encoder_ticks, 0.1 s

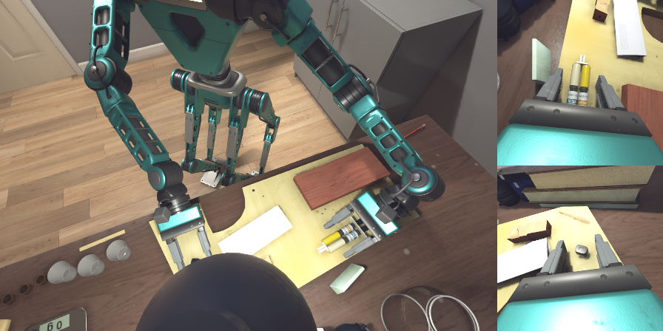R joints 66 -18 -95 40 -152 21 51, 584 255 20, 62 61 -50, 70 -71 0, 54. L joints -5 49 33 73 -91 84 -73, 404 542 20, 57 -47 -68, -63 -77 0, 63. Torso joints 135. Camera 619 428 603, -46 -24 -85, -40 91 -4
2794,1841,972,2508,313,2291,2633,54,1993,2608,2423,2884,1008,3000,1223,63,135

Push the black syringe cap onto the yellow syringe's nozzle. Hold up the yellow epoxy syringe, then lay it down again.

2794,1841,972,2508,313,2292,2633,14,1992,2609,2423,2884,1008,3000,1223,23,135
